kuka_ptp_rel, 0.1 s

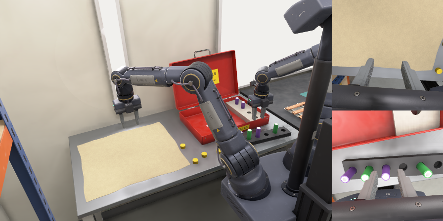R joints -27 12 2 120 -21 59 47, 331 -105 125, 1 0 -100, -9 -100 0, 36. L joints -2 23 -49 66 3 85 -43, 421 514 225, 0 0 -100, -1 -100 0, 50. Torso joints 453. Base. Camera -533 676 826, 82 -28 -50, -37 -93 -8

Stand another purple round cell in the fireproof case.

R: PTP_REL {A1 -0.58, A2 -0.42, A3 0.42, A4 0.90, A5 0.11, A6 -0.18, A7 1.04}
